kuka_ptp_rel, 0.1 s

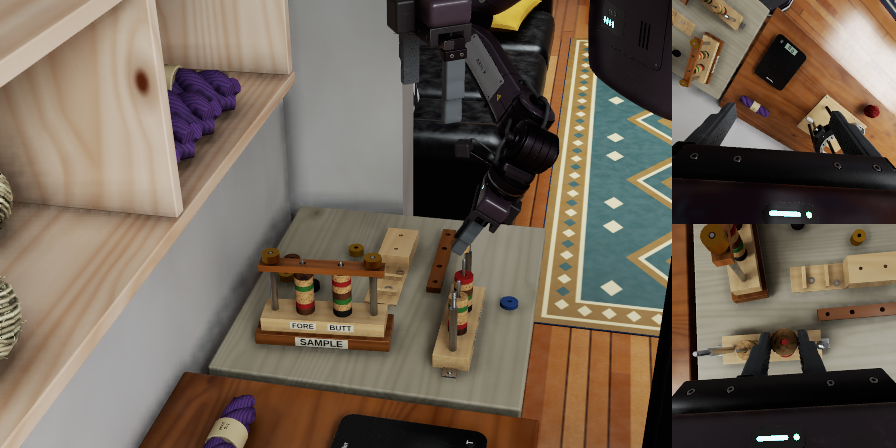R joints 34 47 -101 124 23 -91 -77, 311 -148 162, 43 -26 -86, -52 -85 0, 31. L joints 148 21 -134 89 -78 52 142, 506 175 585, 0 0 -100, 0 100 0, 110. Torso joints 929. Base. Camera 902 1121 1014, -25 -83 -50, -95 31 -4

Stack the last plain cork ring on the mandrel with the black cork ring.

R: PTP_REL {A1 -0.10, A2 -0.01, A3 0.15, A4 -0.04, A5 -0.05, A6 0.01, A7 -0.06}
R: GRIP(0.0)
L: PTP_REL {A1 -0.05, A2 -0.05, A3 -0.04, A4 -0.10, A5 0.01, A6 0.02, A7 -0.06}
